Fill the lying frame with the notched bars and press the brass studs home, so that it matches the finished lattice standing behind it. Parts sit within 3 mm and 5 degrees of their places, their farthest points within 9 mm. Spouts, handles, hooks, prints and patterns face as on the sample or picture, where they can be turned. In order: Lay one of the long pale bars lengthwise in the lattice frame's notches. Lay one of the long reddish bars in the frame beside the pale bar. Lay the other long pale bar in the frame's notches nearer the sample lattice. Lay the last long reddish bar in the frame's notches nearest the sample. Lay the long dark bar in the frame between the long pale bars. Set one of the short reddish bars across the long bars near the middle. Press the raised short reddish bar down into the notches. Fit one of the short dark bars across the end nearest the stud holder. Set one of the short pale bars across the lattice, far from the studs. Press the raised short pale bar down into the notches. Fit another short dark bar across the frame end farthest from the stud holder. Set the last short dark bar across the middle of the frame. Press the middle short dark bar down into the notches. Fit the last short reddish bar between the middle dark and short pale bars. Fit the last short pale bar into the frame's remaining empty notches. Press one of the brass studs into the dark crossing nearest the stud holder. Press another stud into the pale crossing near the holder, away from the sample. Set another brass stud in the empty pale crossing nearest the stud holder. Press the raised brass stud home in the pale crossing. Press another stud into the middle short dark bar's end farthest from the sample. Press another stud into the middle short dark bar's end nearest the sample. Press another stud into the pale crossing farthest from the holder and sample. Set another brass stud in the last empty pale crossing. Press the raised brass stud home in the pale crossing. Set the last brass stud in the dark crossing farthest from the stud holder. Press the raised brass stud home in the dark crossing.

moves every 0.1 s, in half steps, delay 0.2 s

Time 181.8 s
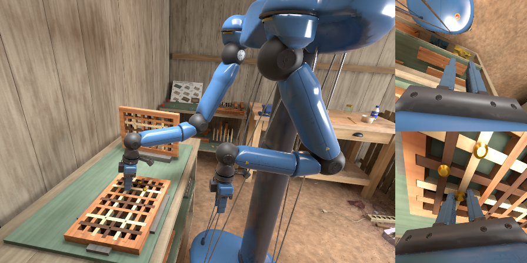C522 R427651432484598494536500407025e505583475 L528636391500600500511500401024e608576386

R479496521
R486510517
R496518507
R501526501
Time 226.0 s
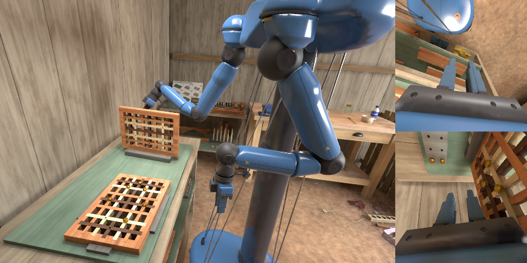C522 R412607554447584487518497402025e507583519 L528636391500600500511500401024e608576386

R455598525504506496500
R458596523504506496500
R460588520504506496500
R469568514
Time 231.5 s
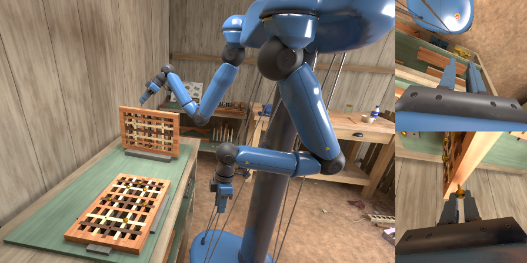C522 R423572522437576484528503404016e510587510 L528636391500600500511500401024e608576386

R509520395500492500500
R506532398500492497500
R503542401501494496500
R499550405501494496500
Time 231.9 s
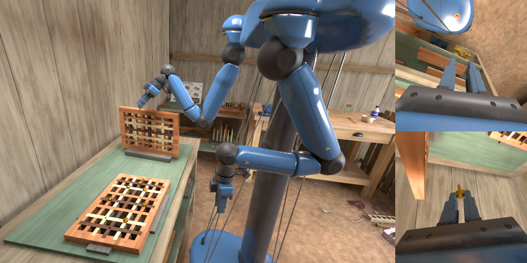C522 R426573498437576482532505405016e514589501 L528636391500600500511500401024e608576386

R497554407500492497500
R497556409501492496500
R496556411501492496500
R494556409501492496500
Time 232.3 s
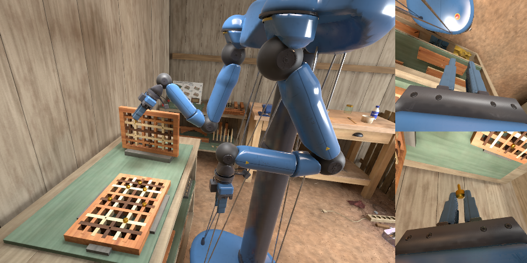C522 R426584477441578480537505407016e520591494 L528636391500600500511500401024e608576386

R493554408500494494500
R494552407500494494500
R494552407501492496500
R493552408500492497500
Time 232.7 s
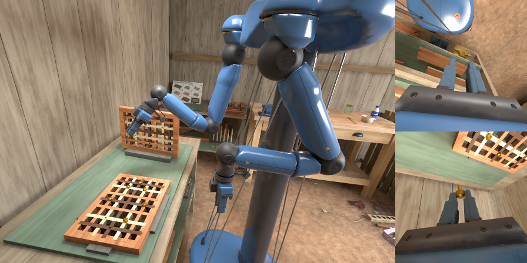C522 R424597457445580478542504409016e522591490 L528636391500600500511500401024e608576386

R492552407499492496500
R493552408500492494500
R493552408500492494500
R493554408500492494500
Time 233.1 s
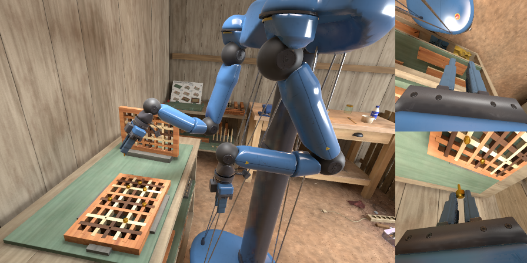C522 R423609436449582476547504412016e519590485 L528636391500600500511500401024e608576386

R492556409501492496500
R493556411500494497500
R493558411499494496500
R493558414499492496500
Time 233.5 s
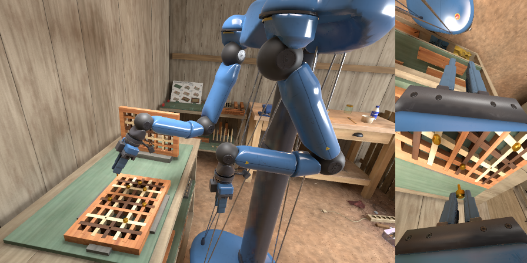C522 R422621416454585474552503415016e513587476 L528636391500600500511500401024e608576386

R492556418499492496500
R493552425499494496500
R494538443500496497500
R496526462
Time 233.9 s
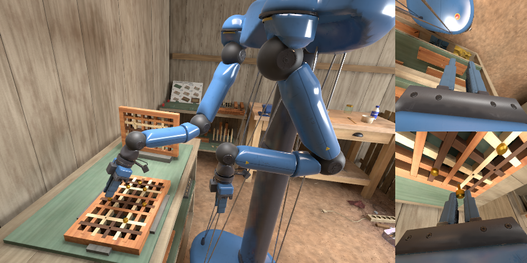C522 R420634397458586472557501418016e506580466 L528636391500600500511500401024e608576386

R499512482499498499500
hold
R497496503500500500500
hold
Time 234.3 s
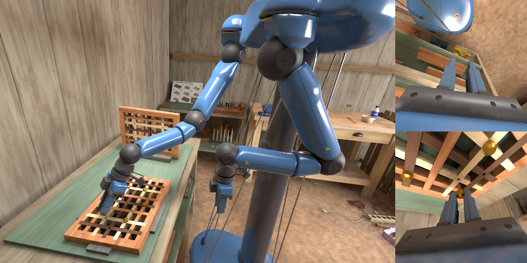C522 R420641387460587471559500419016e501575458 L528636390500600500511500401024e608576386

R497500500
R499512499
R500522500
R501524501
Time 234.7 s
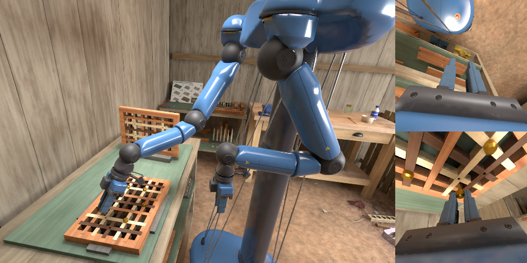C522 R420641388460587471559500419016e501574458 L528636391500600500511500401024e608576386

R500520500
R500512500
hold
hold
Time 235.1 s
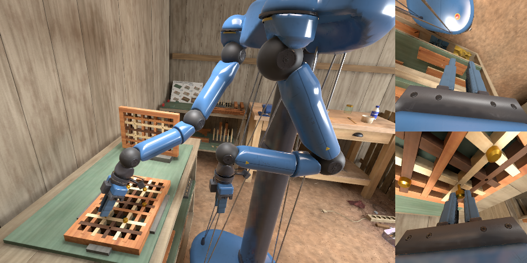C522 R420646387460587471559500419016e500573457 L528636391500600500511500401024e608576386

hold
R500508500
R500518500
R500524500
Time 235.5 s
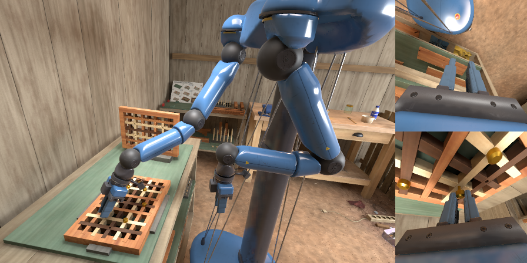C522 R420646387460587471559500419016e499573457 L528636391500600500511500401024e608576386

R500526500
R501528501
R501536501
R501536501
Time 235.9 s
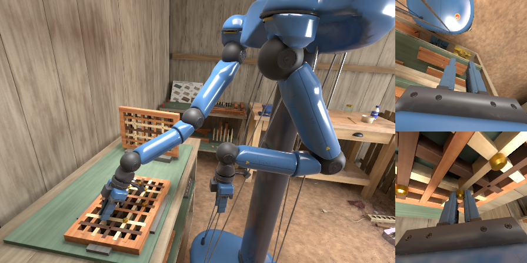C522 R419649387459586470559500419016e498571456 L528636391500600500511500401024e608576386

hold
hold
hold
R503528503501500496510
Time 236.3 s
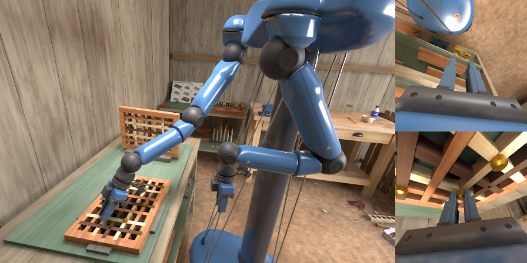C522 R419650387458586470559500419016e497570455 L529636391499600500511500401024e608576386

R503520503501500496509
R501512501
R503506500
R503504500
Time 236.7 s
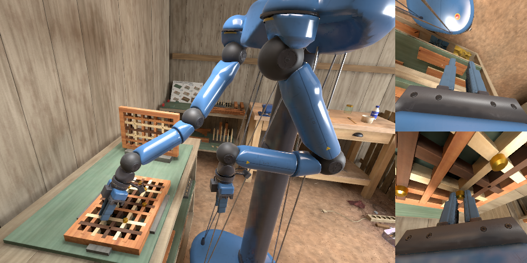C522 R419650387459586470559500419016e498571455 L528636391500600500511500401024e608576386

R503502500
R501486501
R499472504
R487478513
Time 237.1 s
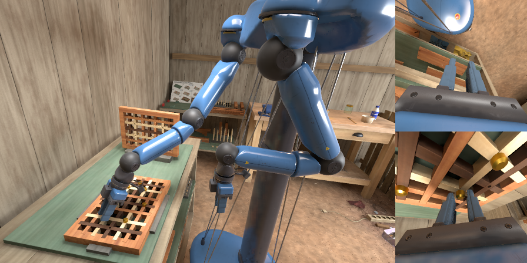C522 R419650388460587471559500419025e498572456 L528636391500600500511500401024e608576386

R480496520
R484510516
R494520506
R500528503
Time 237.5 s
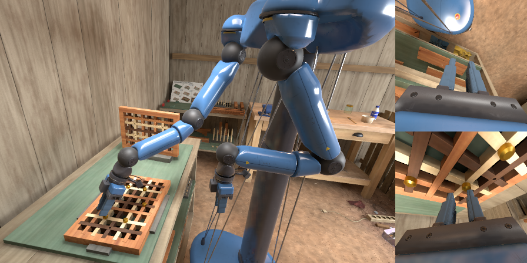C522 R417646390460587471559500419025e498573458 L528636391500600500511500401024e608576386

R500538503
R501540504
hold
hold
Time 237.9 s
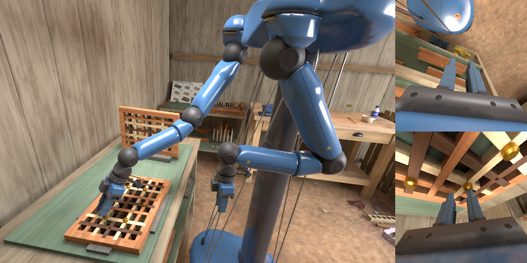C522 R416647390459586469559499419025e496571457 L529636391499600500511500401024e608576386

hold
R501520504
R500502506
R496476513504504496500
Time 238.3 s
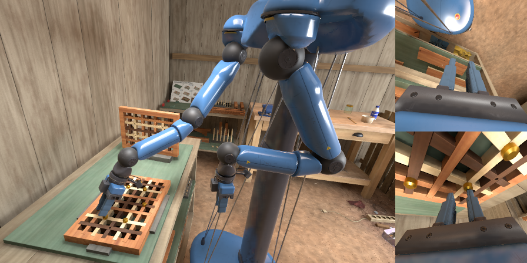C522 R416647390460586469559498419025e497571458 L529636391499600500511500401024e608576386

R490450527503508494500
R482438552501512493500
R473442578501514490500
R466450588501512490500
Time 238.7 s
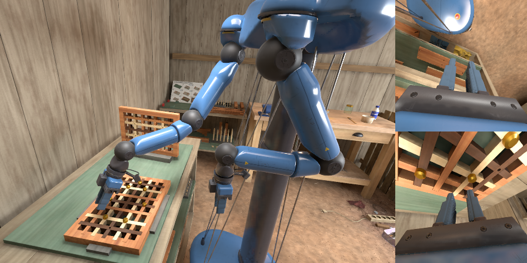C522 R414640394462588472556498417025e498574460 L527636390500600500511500401024e608576386

R462458592503510492500
R462466595501510493500
R462468595501508493500
R465468595501508493500
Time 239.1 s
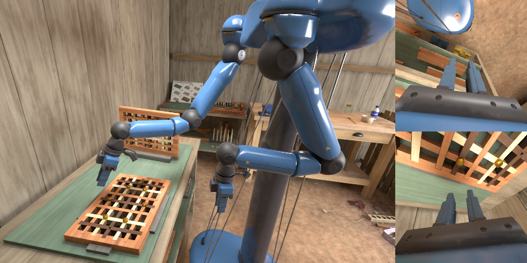C522 R407629414465591476548495412025e496576468 L528636391500600500511500401024e608576387

R466468596501510493500
R466470599503510494500
R467472600503508494500
R467474600500508494500
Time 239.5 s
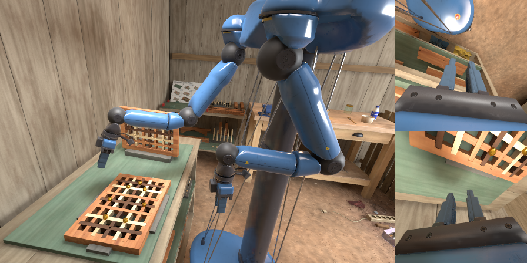C522 R399622435469593479541493409025e492576476 L528636391500600500511500401024e608576386

R466474599500510494500
R466474599503510494500
R469474599503510494500
R469472599503510494500
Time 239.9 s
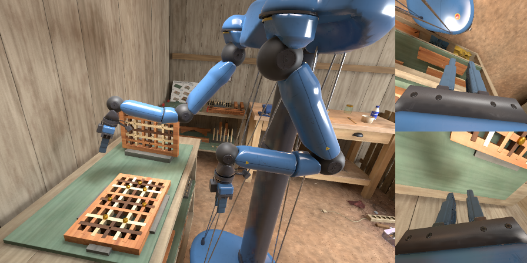C522 R392616458471594482535492407025e487574484 L528636391500600500511500401024e608576386

R467470598503510494500
R467470598501510496500
R469470599501510496500
R470472600501510496500
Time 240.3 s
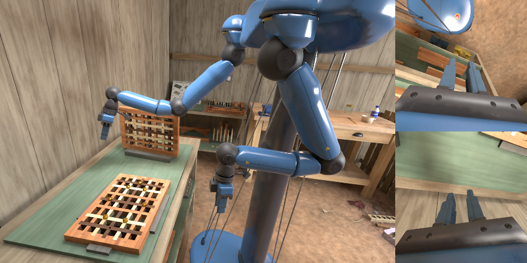C522 R385610479474595485527492404025e479569492 L528636391500600500511500401024e608576386

R470474600501510496500
R472476602501512496500
R474478602503512497500
R479486603501512499500
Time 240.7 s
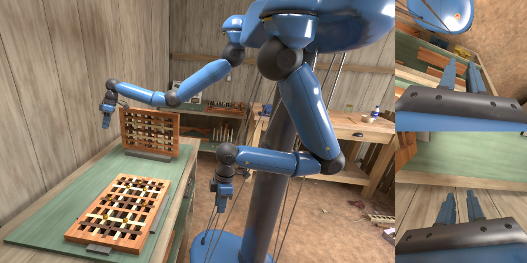C522 R378604502477596487520492402025e472560501 L528636391500600500511500401024e608576386

R482492606501514501500
R486500607503514503500
R494508607503514503500
R503520605503514506500
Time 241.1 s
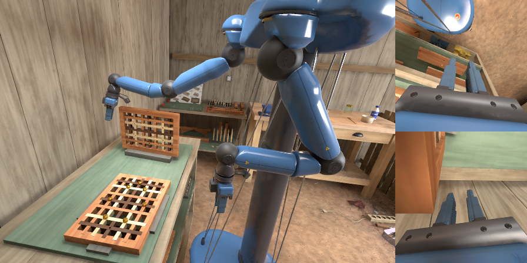C522 R373602525476597491510493401025e466550512 L528636391500600500511500401024e608576386

R511532599503514508500
R524548592503514508500
R535558581503514511500
R542566568506512514500
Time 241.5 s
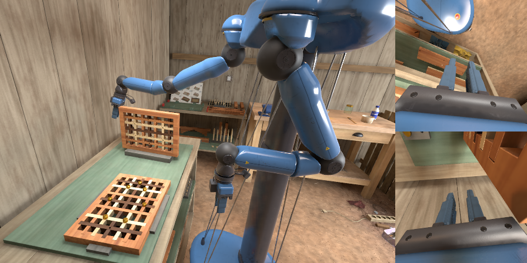C522 R375608547471596495499495400025e466546522 L528636391500600500511500401024e608576386

R549572558506510514500
R554574551506510514500
R555576547507510516500
R552574541506508514500
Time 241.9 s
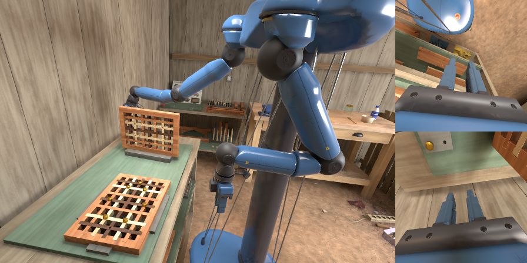C522 R384623562462592501491497400025e477559527 L528636391500600500511500401024e608576386

R549568538504506513500
R537552531503506511500
R523534520503504508500
R511516508
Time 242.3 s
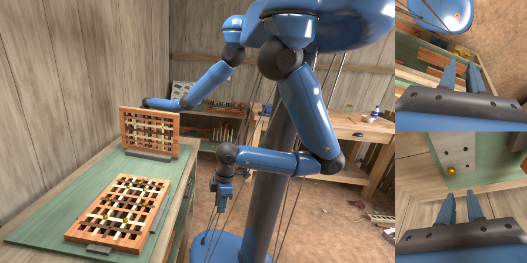C522 R396638571453588506486500401025e490571527 L528636391500600500511500401024e608576386

hold
hold
hold
hold
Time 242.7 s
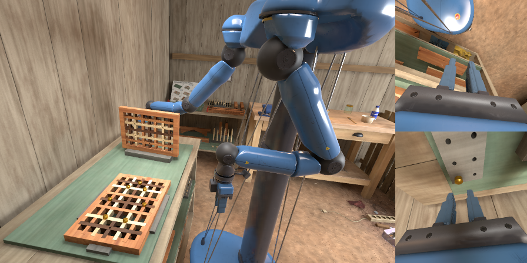C522 R398642573450587508484500401025e493573527 L528636391500600500511500401024e608576386

hold
R500510500
R500522503
R500528503
R500530500
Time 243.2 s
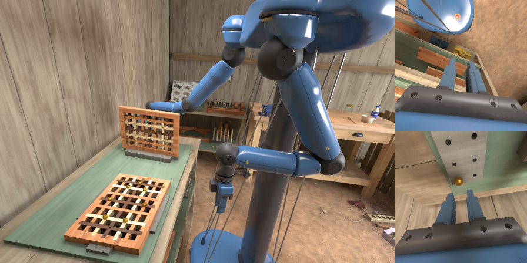C522 R398643573451587508484500401025e493573527 L528636391500600500511500401024e608576386

R501528499
R500520500
R500512500
hold
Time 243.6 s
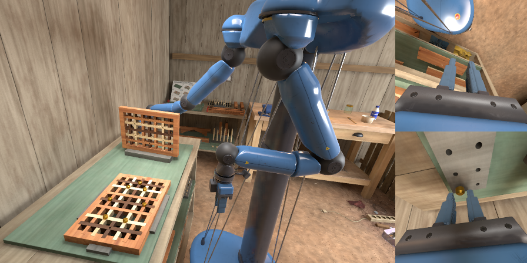C522 R398649573451587508484500401025e490570528 L528636391500600500511500401024e608576386

hold
R500498500500500500475
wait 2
R500500500
hold
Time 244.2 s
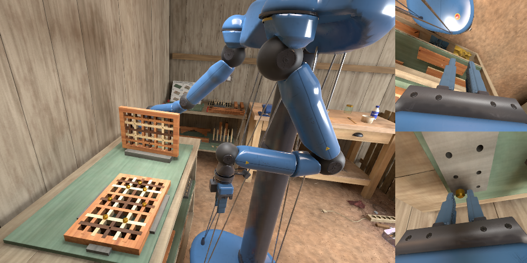C522 R398650573451587508484500401025e489569529 L528636391500600500511500401024e608576386

hold
hold
hold
R500482500
R501462499500498500500
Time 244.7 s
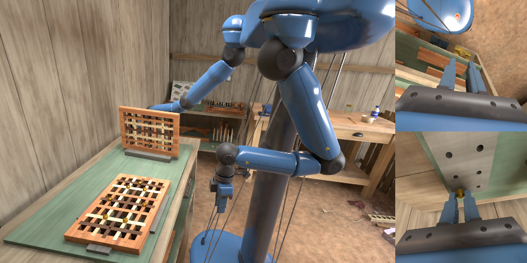C522 R398650573451587508484500401016e489569529 L528636391500600500511500401024e608576386

R503442497499496501500
R506426494497494503500
R516410484497490506500
R524402476496488507500
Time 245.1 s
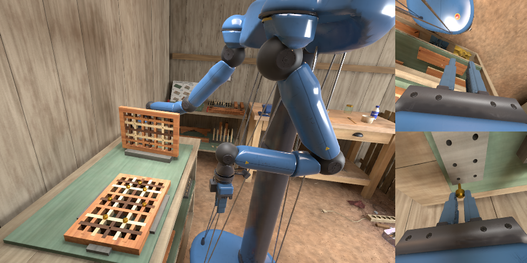C522 R398641573450586506486499401016e493573527 L528636391500600500511500401024e608576386

R530400468496490507500
R531400460496490507500
R531402458497490506500
R531402455497490506500
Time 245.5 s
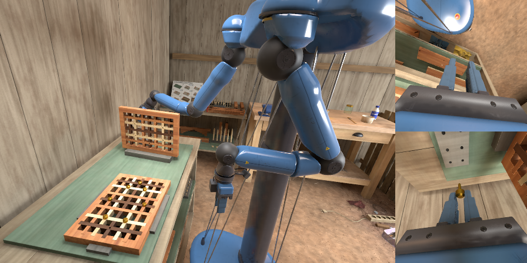C522 R403619567445584501494497400016e501579523 L528636391500600500511500401024e608576386

R531406449497492506500
R533410442497492503500
R533414436497490503500
R530418431499490504500
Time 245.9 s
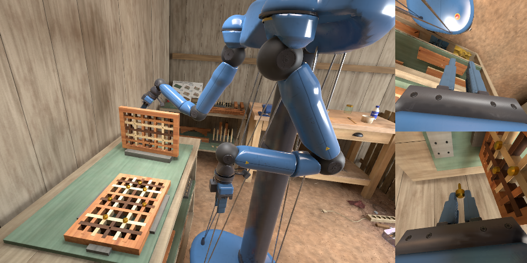C522 R411598557442581496500495400016e506583520 L528636391500600500511500401024e608576386

R527426422500492503500
R526432415500492503500
R524440408500490503500
R523450401500490503500
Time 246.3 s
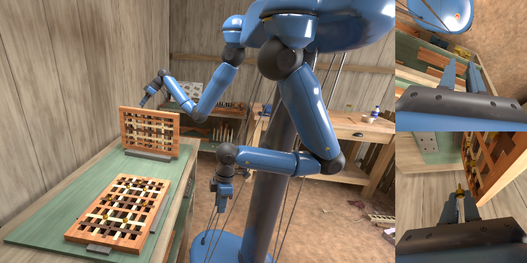C522 R418581541440580492506495400016e507584516 L528636391500600500511500401024e608576386

R518462397501490501500
R517472393500490500500
R514484390500490500500
R513496388501490499500
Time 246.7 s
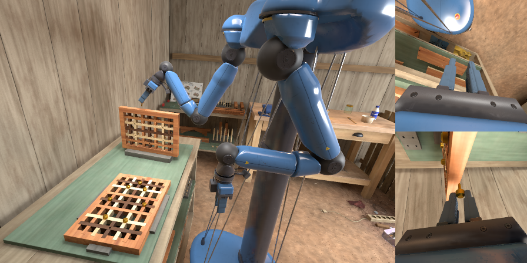C522 R423571520440579489514497401016e507585510 L528636391500600500511500401024e608576386

R510510388501490499500
R507522391501490499500
R507532394503490497500
R504538397503490497500
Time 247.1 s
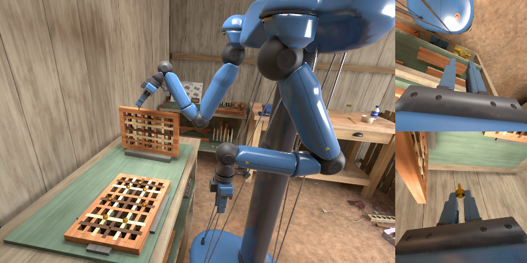C522 R425571495441580486520498402016e508587500 L528636391500600500511500401024e608576386

R503544398503490497500
R504546400501490499500
R503548401501490499500
R502548400501490496500
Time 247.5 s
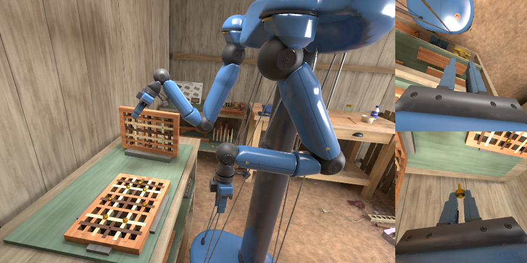C522 R426580472444581484527500404016e514589492 L528636391500600500511500401024e608576386

R502548400501488496500
R502546400500488497500
R502546400500490497500
R503544398501490496500
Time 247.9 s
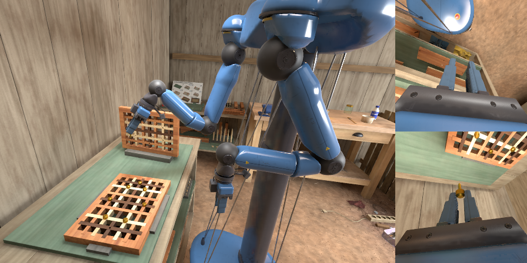C522 R427591450447583481535501406016e517590487 L528636391500600500511500401024e608576386

R503544398500488497500
R502544400500488497500
R500546401501490499500
R500546401500490497500
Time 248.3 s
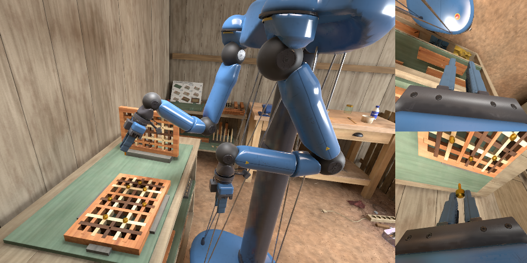C522 R427602428451584478542501409016e516588480 L528636391500600500511500401024e608576386

R502548400500488497500
R500550401500488497500
R500552404500490497500
R499552405500490497500
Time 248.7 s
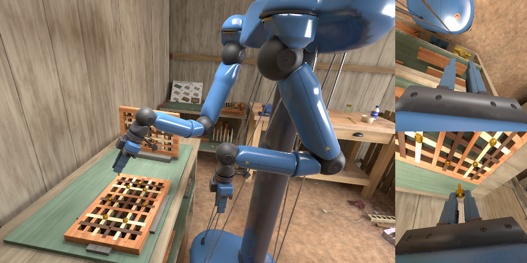C522 R428612405455586475550501413016e513585472 L528636391500600500511500401024e608576386

R499552408499490499500
R500548415499490499500
R500536435
R500522458499496499500
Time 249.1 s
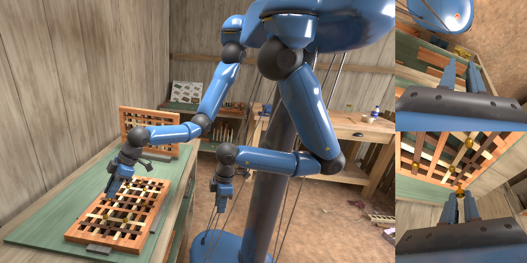C522 R428624385458586472556500417016e508579461 L528636391500600500511500401024e608576386

R500510480
R499500496500498500500
hold
hold
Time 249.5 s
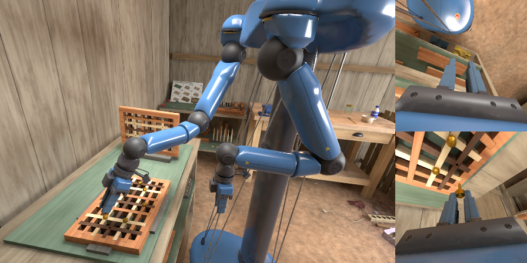C522 R428629376460587471558500419016e504574454 L528636391500600500511500401024e608576386

R499500501
hold
R497500500
hold
hold
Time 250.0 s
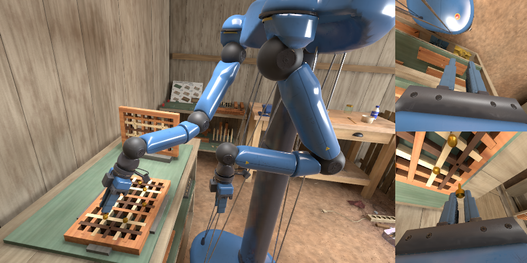C522 R428629377460587471559500419016e504574454 L528636391500600500511500401024e608576386

hold
R500504500 L500504500
R500518500e500518500 L500518500e500516500
R500534500e501536501 L500534500e500534500
R500544500e501544501 L500542500e500544500
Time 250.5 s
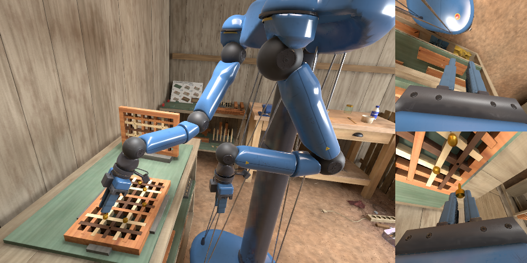C522 R428629377460587471559500419016e504574454 L528636391500600500511500401024e608576386

R500540500e500542500 L500540500e500542500
R500532500e501540501 L500534500e500538500
R500518500e500524500 L500518500e500522500
hold
